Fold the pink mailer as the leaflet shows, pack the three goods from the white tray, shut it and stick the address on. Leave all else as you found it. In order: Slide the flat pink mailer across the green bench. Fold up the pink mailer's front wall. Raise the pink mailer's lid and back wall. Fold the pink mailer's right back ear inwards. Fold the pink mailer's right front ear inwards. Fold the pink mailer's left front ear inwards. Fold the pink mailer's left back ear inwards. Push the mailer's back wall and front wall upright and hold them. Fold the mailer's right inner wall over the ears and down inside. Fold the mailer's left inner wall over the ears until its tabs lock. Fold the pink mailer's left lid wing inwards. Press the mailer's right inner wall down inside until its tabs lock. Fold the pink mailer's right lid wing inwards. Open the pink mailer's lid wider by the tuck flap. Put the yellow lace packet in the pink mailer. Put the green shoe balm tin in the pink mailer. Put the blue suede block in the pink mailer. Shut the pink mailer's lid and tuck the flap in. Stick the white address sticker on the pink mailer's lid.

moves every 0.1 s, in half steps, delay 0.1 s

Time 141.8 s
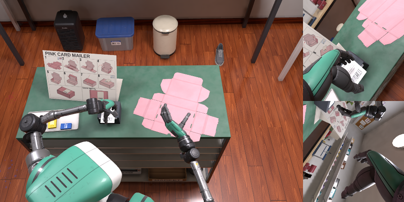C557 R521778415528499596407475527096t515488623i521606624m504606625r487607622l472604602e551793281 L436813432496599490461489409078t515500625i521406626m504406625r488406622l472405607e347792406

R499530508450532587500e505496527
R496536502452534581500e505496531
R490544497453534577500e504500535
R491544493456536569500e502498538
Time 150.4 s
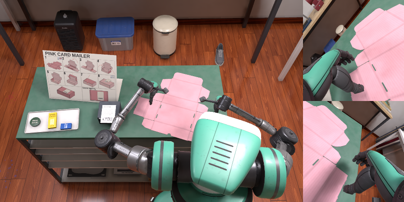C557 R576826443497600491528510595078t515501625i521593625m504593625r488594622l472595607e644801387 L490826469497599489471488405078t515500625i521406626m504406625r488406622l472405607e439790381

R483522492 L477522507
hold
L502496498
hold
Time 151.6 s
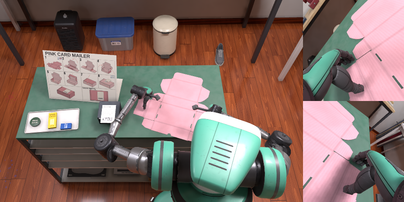C557 R571842442497600491533510594078t515501625i521593625m504593625r488594622l472595607e641806385 L483841472497599490467490406078t515500625i521407626m504407625r488406622l472405607e439793378

hold
hold
Ri500499500
hold
Rm500500501 Lm500499501
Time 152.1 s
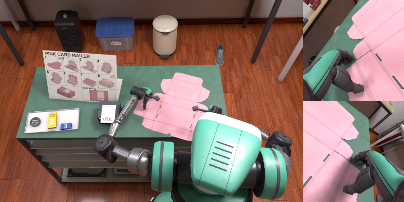C557 R571843442497600492532508594079t515501625i521594625m504594625r488594622l472595607e641807385 L483842472497600492467492406078t515500625i521407626m504407625r488406622l472405607e438794378

L498510498
Ri500499500
Rm500500502
R500508500
L500510500
hold
R504510500 L502510498494498501500i500500499m500499501
R520510502496498502500 L517510490496496502500
R542510505496494502500 L536510482496494502500
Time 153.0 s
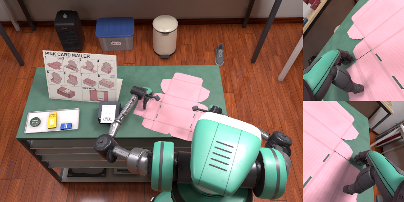C557 R572842442497600493532508594078t515501625i521593625m504593625r488594622l472595607e641807385 L484842472497600492468491406078t515500625i521407625m504407625r488406622l472405607e439794378

R558510505496492502500m498502501 L551510476496492500500
R562510505496492500500m498504501 L555510474494492499500i500500501m501499501
R562510505496492500500m498505501 L555510474494492501500
R560510507496492500500m498506500 L555510474496492502500m502499501
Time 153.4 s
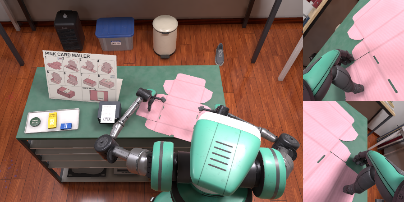C557 R580842443498600493527508596076t515501625i521593625m505590626r488594622l472595607e649805381 L491842468497600492473491404078t515500625i521406625m503406625r488406622l472405607e439795378

R560508507496492502500 L553510474496492500500
R560508507496492502500m497507500e542476471 L553510474496492500500i501501500m502500501
R560508505496492502500 L555510474494492499500
R560508505496492500500m498505501 L555508474494492499500m502501501
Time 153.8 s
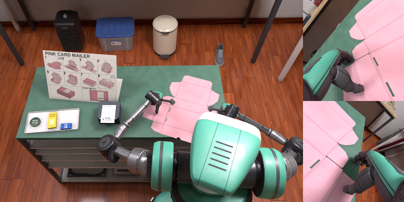C557 R591842444498600492520508598078t515500625i521593625m504593625r488594622l472595607e657801374 L501842464498600492479492403079t515500625i521406626m503405625r488406622l472405607e442798379

R560508507496492500500 L553510474494492499500
R560508507496492500500m501499500 L553510476496494500500m502502501e520514516
R560508505496492500500i499501500m501496500 L553510474496494500500
R558500507498492500500m501496500 L553508474496492500500
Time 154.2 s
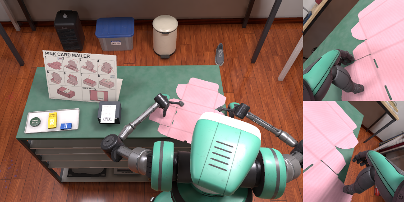C557 R603843445499600491514509599080t515500625i521593625m502597626r488594622l472595607e664797368 L511842459499600491485491401078t515500625i521407625m504405625r488406622l472405607e445801382

R556498506500492500500m501498500 L554508472494492499500
R550498504500492500500 L550508471494494499500
R532500488 L532508465496496500500m502502500
R509500473 L512506461
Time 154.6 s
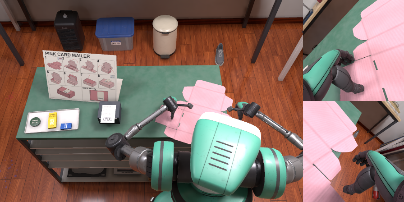C557 R614843446500600491509509599079t515500624i521593625m504594626r488594622l472595607e670792362 L521842455499600491491491401078t515500625i521407625m504406626r488406622l472405607e450805384

R496490479 L499498474m501503500
R492476497 L493486493
R493470509 L491476509m499501500
R493474511 L495474511m498499500
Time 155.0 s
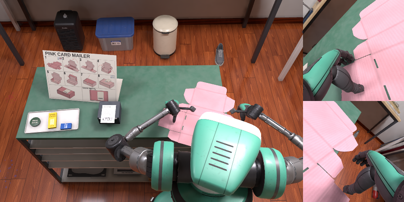C557 R615841443500600491508509599079t515500624i521594625m504594626r488594622l472595607e671790360 L522841450499600490492490401077t515500625i521407625m506408626r488406622l472405607e449805383

R497484508 L497482508
hold
hold
hold
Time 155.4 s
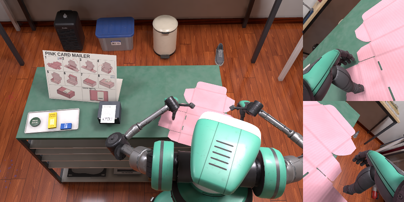C557 R614838445500600490508510599079t515500624i521594625m504594626r488594622l472595607e671790362 L521837452499599490492490401077t515500625i521407625m504407626r488406622l472405607e449804385

B499500500
B491502500
B476506500
L499496494500500500500 B460509500
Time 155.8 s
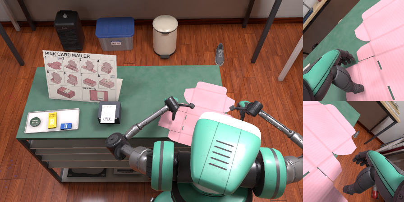C557 R614839444499599490508510599079t515500624i521594625m504594626r488594622l472595607e671790361 L521838451499599489492489401077t515500625i521407625m504407626r488406622l472405607e449804384

L495492487 B451511499
B449512499
B455511499
B468507500
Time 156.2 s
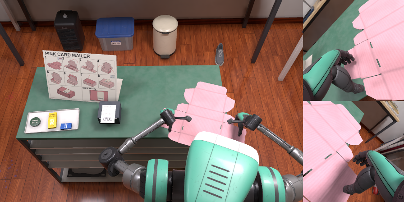C557 R607837423500600491508509599079t515500624i521594625m504594626r488594622l472595607e665790343 L514836430499599490491490401077t515500625i521407625m504407626r488406622l472405607e444804366

hold
hold
hold
hold
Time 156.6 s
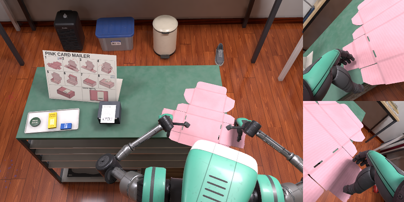C557 R606838418500600491508509599079t515500624i521594625m504594626r488594622l472595607e662790335 L513837425499599489492489401077t515500625i521407625m504407626r488406622l472405607e441804358

hold
hold
hold
hold
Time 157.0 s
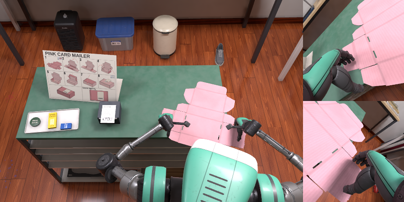C557 R606838418500600491508509599079t515500624i521594625m504594626r488594622l472595607e663790335 L513837425499599489492489401077t515500625i521407625m504407626r488406622l472405607e441804359

hold
hold
hold
R493496489508488503500 L517496526500510500500
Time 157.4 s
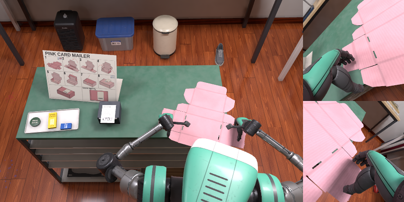C557 R606838418500600490508510599079t515500624i521594625m504594626r488594622l472595607e663790335 L513837426499599489492489401077t515500625i521407625m504407626r488406622l472405607e441804359

R486496480516476504500 L534492554500520500500
R483496476520468504500 L544490571498526502500
R483496474519468506500 L542492569498526502500
R481496474519468506500 L536506556500522500500
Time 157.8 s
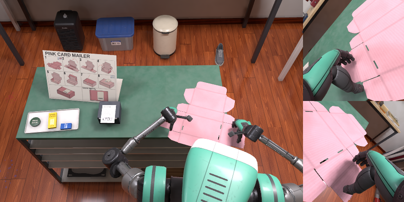C557 R603837415498600501491499600079t515500624i521594625m504594626r488594622l472595607e665788330 L520836436497599488478488403077t515500625i522407625m504407626r488406622l472405607e448804365

R481496474519468506500 L525522541502514500500
R481496476519468506500 L514526522502508500500
R485496476519468506500 L503520508
R487496476519468506500 L500516500
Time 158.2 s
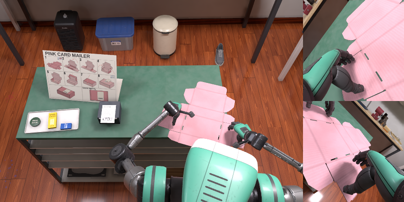C557 R599836410493599514470485594079t515500624i521594625m504594626r488594622l472595607e669782321 L524839443496599488469488406077t515500625i522407625m504407626r488406622l472405607e455804370

R487500476517468506500 L498514500
R485510474515474506500
R483518472512480503500 L498508498
R486522478508488503500 Li499499500m500499500
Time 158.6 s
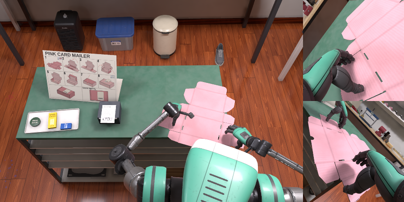C557 R596837406486596523452473583079t515500624i521594625m504594626r488594622l472595607e671777315 L524841443496599490469489406077t515500625i521407625m504408625r488406622l472405607e455805370

R493520491
R498520500 Lm501498500
R500518502
hold
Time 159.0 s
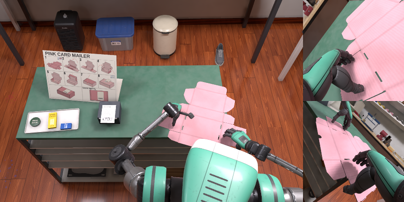C557 R594841404484595525449470581079t515500624i521594625m504594626r488594622l472595607e671777314 L524841443497599490469489405078t515500625i521407625m504407625r488406622l472405607e455805369

hold
Lm500499501
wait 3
R504500515
R511502529 L500508498496498500500
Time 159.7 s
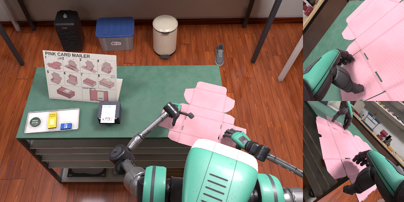C557 R595842404484596525449470581079t515500624i521594625m504594626r488594622l472595607e671778314 L524841443497599490469490405078t515500625i521407625m504407625r488406622l472405607e455805369

R518502538498494500500 L502508498496492500500
R524502539498486500500 L506508499498488502500
R527500541500484500500 L508508497498484502500
R527498541500484500500 L509506495496482500500m499498501
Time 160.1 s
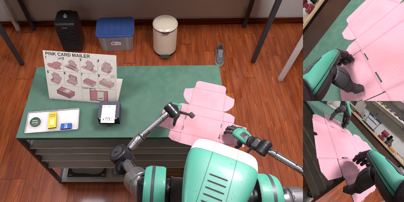C557 R598842410484596523446471579079t515500624i521594625m504594626r488594622l472595607e670779317 L525841443497599490473490404078t515500625i521406625m504407625r488406622l472405607e456806369

R527498541500484500500 L511506495496482500500
R527500543500482500500 L511508495498484502500
R525500543502482500500 L513508495498484502500
R522498539502484500500 L513506495496484500500
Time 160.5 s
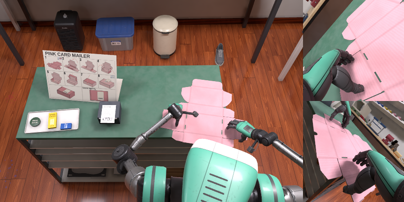C557 R603842419481596522437471572079t516500624i521594625m504594626r488594622l472595607e669781322 L527841443498599490485490402079t515500625i520406625m503406625r488406622l472405607e458807370

R514490518500490500500 L509500495496490500500
R504480498 L502490496m502501501
R500460498 L500472498m502502500
R499448506 L500456498e500480514
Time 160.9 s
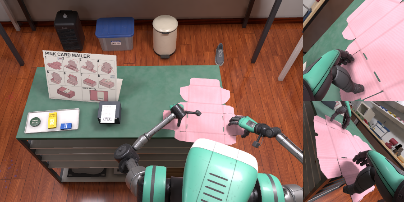C557 R606841423479596520432471567079t515500624i521594625m504594626r488594622l472595607e668782324 L528840442499599489492489401079t515500625i521406625m503405626r488406622l472405607e460807371

R499462508 L502466498m500501499
L500486500
hold
hold
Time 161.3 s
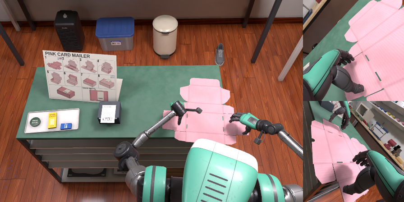C557 R606833424479596520432471567079t515500624i521594625m504594626r488594622l472595607e669780324 L529834442499599488492488401078t515500625i521406625m504407625r488406622l472405607e460805373

R500500500
R483498510498492496500t500495500i500505500m500505500r500505500l500504498 L509498491508500499500t500495500i500505500m500506500r500506500l500502501
R452500531495480489500e477524562 L527494477522500499500t500490500i500511500m500511500r500511500l500508502
R424500548492470485500e459532596 L543494463532502498500t500489500i501512500m500512500r500512500l500509502
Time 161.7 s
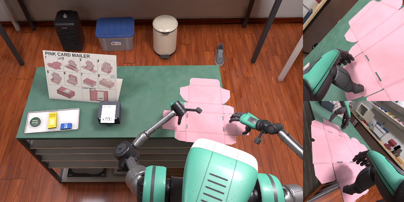C557 R606834424480596519431472566081t515499624i521595625m504594626r488595622l472595607e668781326 L529834442499599490492490401076t515499625i520407625m504408625r488407622l472405607e460805373

R415500553490468483500 L547494459537502496500t500490500i501511500m500512500r500512500l500511501
R415498553490468481500 L554494452537504494500t500490500i500512500m500512500r500512500l500512500
R416500551490468481500 L561496439537504496500t500490500i500511500m500511500r500511500l500512500
R416500549492468483500 L571498426535502496500t500491500i500505500m500505500r500505500l500505500
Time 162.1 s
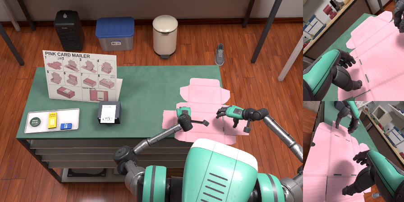C557 R590834434488599509416485551089t515495624i521599625m504598626r488599622l472596606e658787346 L538833435501599514491514401048t515486625i521422626m504423625r488423622l473419609e459810368

R418500549492468483500 L574502420533500496500t500499500i500502500m500501500r500503500l500504500e534532486
R431512542492472485500 L574504418531500495500t500490498i500508499m500504499e544532489
R446534532495480487500 L574506418530500497500t500497500i500502500m500501500e551532490
R468546516497488494500 L574508418528500497500t500491498i500504499m500503499e558534486
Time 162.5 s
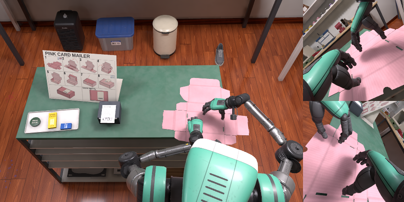C557 R574835444499600501405498532089t515495624i521599625m504598626r488599622l472597606e639788366 L553833420504593537491538408034t515479624i521430625m504429625r488429622l472427609e465816365

R487536507500496498500 L574506420530502497500t500502500i500497500m500499500e562530485
R500524502 L558522432532500498500t500502500e546526481
R502520500 L532548451535500496500e523522478
R500522500 L509550473528500497500
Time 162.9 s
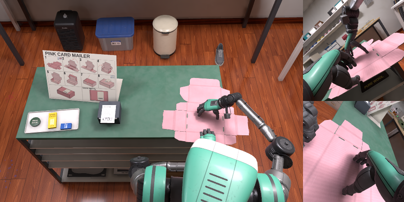C557 R570842446501600499404502527089t515495624i521599625m504598625r488599622l472597606e632789369 L567835405506582556492557418029t515475624i521431625m504431625r488429622l472427609e476822362

R500528500 L499532490516502498500
R502530498 L500508502
hold
Rm499503502
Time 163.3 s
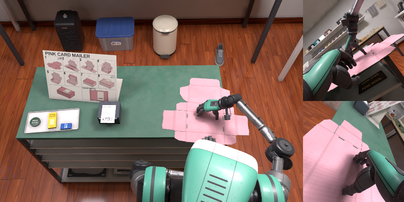C557 R570843446499600501404499527088t515495624i521599625m505596624r488599622l472597606e632791369 L568841402507573567493568427031t515476624i521430625m504430625r488429622l472427609e477824359

R506528499m499504502
Rt500501500
Rm499505502
hold
Rm498506502 L499500506
Rm498506503 L499502508
Rt499500500
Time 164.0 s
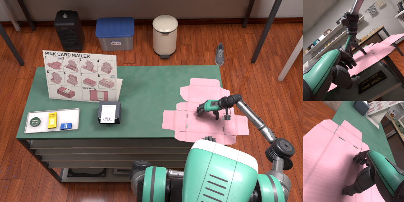C557 R570843446499600502404499527088t515495624i521599625m505597624r488599622l472597606e633791369 L568841402507574567493568427031t515476624i521430625m504430625r488429622l472427609e477824359

Rm498507503
hold
hold
R502526498
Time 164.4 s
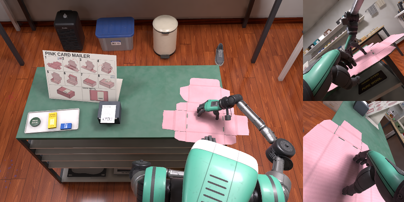C557 R570843446498600502404498527088t515496624i521599625m505597626r488599622l472597606e633791369 L568841402507574567493568427031t515476624i521430625m504430625r488429622l472427609e476824359

R502524500m497508501
R502524500
hold
L500500504
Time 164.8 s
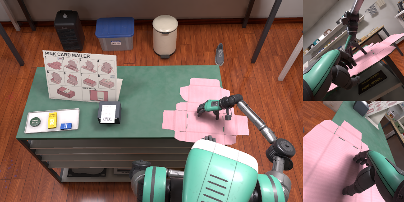C557 R570843446498600502404498527088t515496624i521599625m504598626r488599622l472597606e633791368 L568841402507574567493568427031t515476624i521430625m504430625r488429622l472427609e476824359

hold
Rt500499500m497508500
L500508514
L501520528
L499524540
L501516546
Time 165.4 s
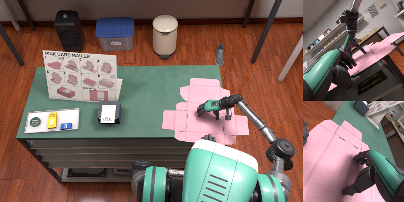C557 R570843446499600502404498527089t515495624i521599625m504598625r488599622l472597606e633791368 L568843405507574567493568427031t515476624i521430625m504430625r488429622l472427609e476824360

Rm497509501 L501500540
L503486527
L500478514e500490514
Rt501499500 L501474512
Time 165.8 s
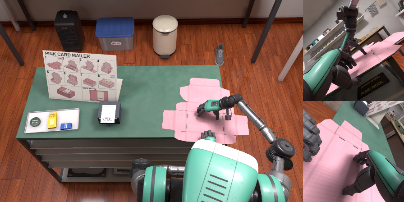C557 R570843446499600502404498527089t515495624i521599625m504599625r488599622l472597606e633791369 L569843411507574567493567426033t515478624i521430625m504430625r488429622l472427609e477823361

L500470514498500502500t500497500
L502462518496500502500
L501458526t500494500
Rm499508500 L502458536496500500500t500492500
